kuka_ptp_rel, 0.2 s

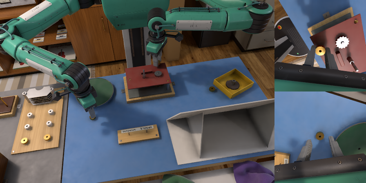R joints 85 49 -90 102 86 -88 -63, 584 -258 54, -1 -1 -100, -90 -44 2, 44. L joints 88 28 -87 127 90 -93 155, 399 54 108, 0 1 -100, 83 -56 0, 24. Torso joints 588. Base. Camera 1145 -76 784, -65 2 -76, 12 99 -7

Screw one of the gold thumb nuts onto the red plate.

L: PTP_REL {A1 -0.51, A2 0.09, A3 -0.48, A4 0.06, A5 -0.79, A6 0.31, A7 -0.05}
L: GRIP(0.0)
